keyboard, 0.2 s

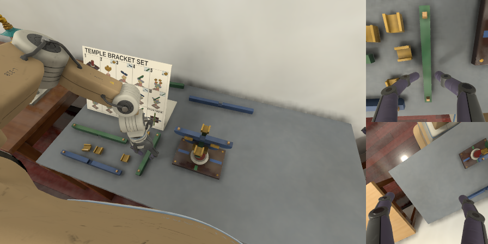R 401 280 124, 0 100 -1, -61 1 79, 126, tips 0 -74 146, 0 74 147. L -152 662 306, 0 100 -1, 94 0 -34, 30, tips 0 24 146, 0 -23 146. Base. Head 23 54. Camera 702, 0 82 58, 100 0 0

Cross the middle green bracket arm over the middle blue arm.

L> f10 x2 thumb 0 -3 0 index 0 2 0
